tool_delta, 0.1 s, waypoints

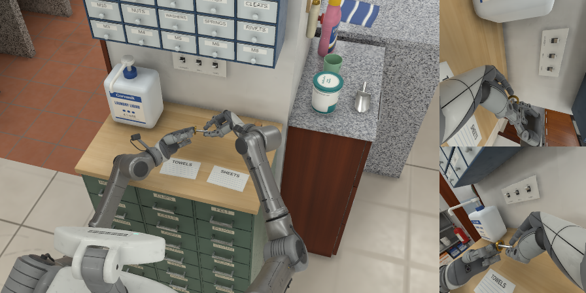R -63 1116 1093, -84 54 7, 0 -14 99, 0, tips 17 40 134, 17 64 135, 7 48 68, -12 47 60. L -107 1117 1098, 91 -33 24, 1 -58 -81, 12, tips 16 -31 122, 18 -70 124, 7 -48 68, -11 -46 61. Camera 1248, -1 74 67, 100 2 0

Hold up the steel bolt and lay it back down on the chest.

R500499499500500500499t500509497i502491497m500500500r500500500 L495500506500501500488t500491498i502509497m500500500r500501501
